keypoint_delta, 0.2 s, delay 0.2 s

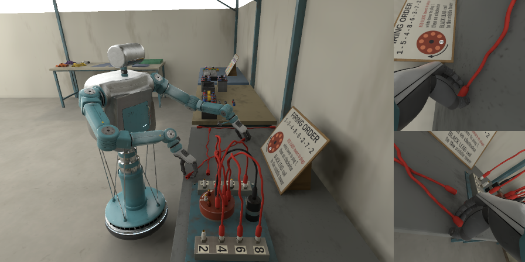R -54 692 1010, -2 100 -4, 88 0 -48, 32, tips 15 23 124, 21 70 125, 4 70 125. L 298 690 1398, 32 91 26, -63 0 77, 32, tips 15 -23 124, 21 -70 125, 4 -70 126. Base. Camera 699, -1 41 91, 100 2 0

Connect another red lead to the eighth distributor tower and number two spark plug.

R500501500509500496492500504t500505500i500496500m500495500 L501501500504500495494501508t500496500i500503500m500506499 B500500500
